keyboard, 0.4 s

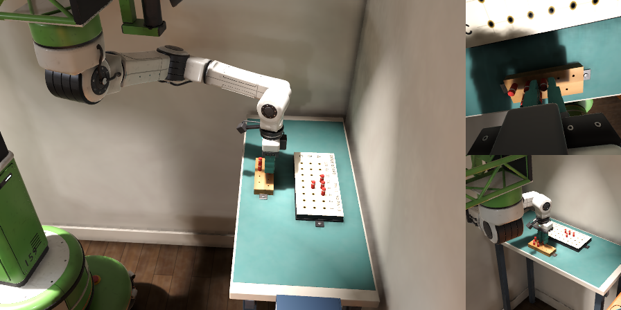R 103 905 1058, 0 100 0, -8 0 -100, 18. Base. Camera 1778, -1 63 78, 100 1 0

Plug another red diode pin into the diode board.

> f8 x18
